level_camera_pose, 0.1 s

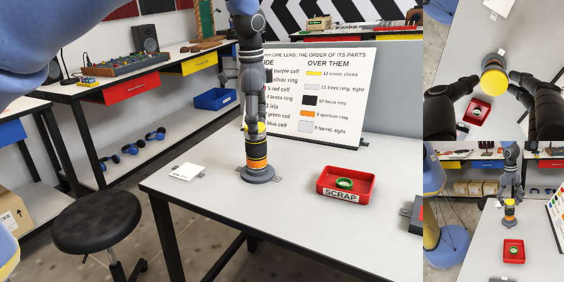R 79 319 730, -1 100 0, 21 0 98, 59, tips 0 -41 176, 15 40 178, -15 40 178. Camera 468, -5 43 90, 99 12 0
R520580433499600500521500598059t500500500i500500500m500500500

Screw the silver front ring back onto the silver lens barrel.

R520580433499600500481500598060i500501500m500501500
